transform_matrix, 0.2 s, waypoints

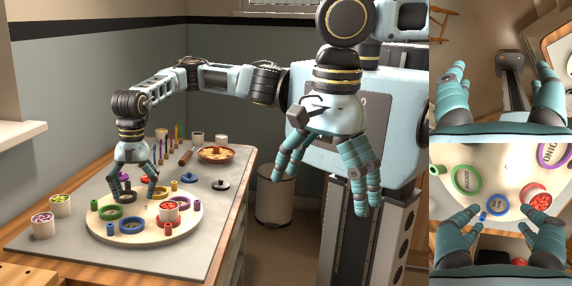R 400 -381 127, 5 7 -100, -74 68 1, 64, tips 19 -40 131, 19 40 131, -19 41 131, -19 -40 131. L 412 139 334, 0 0 -100, 0 -100 0, 112, tips 19 66 131, 19 -66 131, -19 -66 131, -19 66 131. Base. Camera 857 385 561, -65 -68 -33, -73 69 2
right matrix: -0.674 -0.737 0.049 0.400 -0.734 0.675 0.067 -0.381 -0.083 0.009 -0.997 0.127; gripper: 0.064; thumb: 0.019 -0.040 0.131; index: 0.019 0.040 0.131; middle: -0.019 0.041 0.131; ring: -0.019 -0.040 0.131
left matrix: 1.000 0.000 -0.002 0.412 0.000 -1.000 0.002 0.139 -0.002 -0.002 -1.000 0.334; gripper: 0.112; thumb: 0.019 0.066 0.131; index: 0.019 -0.066 0.131; middle: -0.019 -0.066 0.131; ring: -0.019 0.066 0.131
base: 0.000 0.000 0.000

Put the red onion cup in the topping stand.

right matrix: -0.779 -0.615 0.121 0.460 -0.609 0.788 0.089 -0.425 -0.150 -0.004 -0.989 0.121; thumb: 0.019 -0.041 0.131; index: 0.019 0.041 0.131
left matrix: 1.000 0.000 -0.001 0.412 0.000 -1.000 0.001 0.140 -0.001 -0.001 -1.000 0.334
